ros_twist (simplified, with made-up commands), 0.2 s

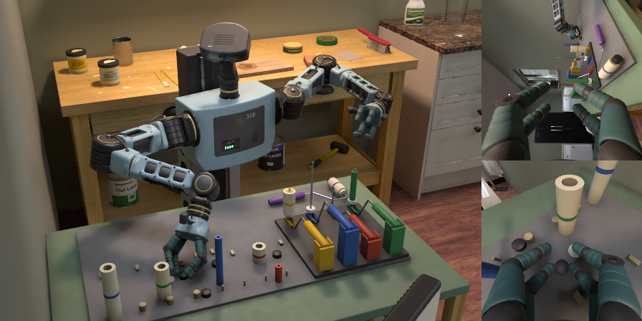R 539 -434 39, 45 -59 -67, -79 -61 0, 29, tips 18 -23 131, 19 23 131, -19 17 134, -19 -18 133. L 363 309 177, 49 -87 -1, -2 0 -100, 34, tips 18 26 131, 19 -25 130, -19 -25 131, -19 25 131. Base. Camera 1610 -910 950, -76 46 -46, 53 85 -1

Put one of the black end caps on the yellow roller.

right_twist: {linear: {x: 0.000, y: 0.015, z: 0.067}, angular: {x: 0.00, y: -0.02, z: 0.02}}
right_gripper: {position: 0.029}
right_thumb: {thumb_x: 0.000, thumb_y: 0.000, thumb_z: 0.000}
right_index: {index_x: 0.000, index_y: 0.000, index_z: 0.000}
right_middle: {middle_x: 0.000, middle_y: 0.000, middle_z: 0.000}
right_ring: {ring_x: 0.000, ring_y: 0.000, ring_z: 0.000}
left_twist: {linear: {x: 0.000, y: 0.000, z: 0.000}, angular: {x: 0.00, y: 0.00, z: 0.00}}
left_gripper: {position: 0.035}
left_thumb: {thumb_x: 0.000, thumb_y: 0.000, thumb_z: 0.000}
left_index: {index_x: 0.000, index_y: 0.000, index_z: 0.000}
left_middle: {middle_x: 0.000, middle_y: 0.000, middle_z: 0.000}
left_ring: {ring_x: 0.000, ring_y: 0.000, ring_z: 0.000}
cmd_vel: {linear: {x: 0.000, y: 0.000}, angular: {z: 0.00}}
